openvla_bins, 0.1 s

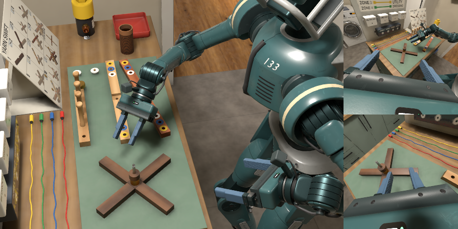R -140 69 1533, -39 91 -9, -87 -34 36, 44. L 141 140 1149, -76 -7 65, 60 -46 65, 110. Base. Camera 1221, 0 -73 -69

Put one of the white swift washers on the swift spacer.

122 117 142 128 135 134 102 128 128 128 128 128 128 255 128 128 128
